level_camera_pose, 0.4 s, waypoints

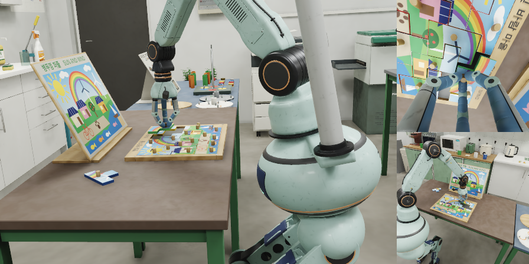R -134 343 1449, -1 100 0, -93 -1 36, 6, tips 0 -10 146, 10 7 147, -9 5 146. Base. Camera 402, -1 26 97, 100 6 0
R466586612499600500407499536006t500500500i500500500m500500500 B500500500

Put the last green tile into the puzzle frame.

R467590613499600500406499535000t500510495i485489490m514494492
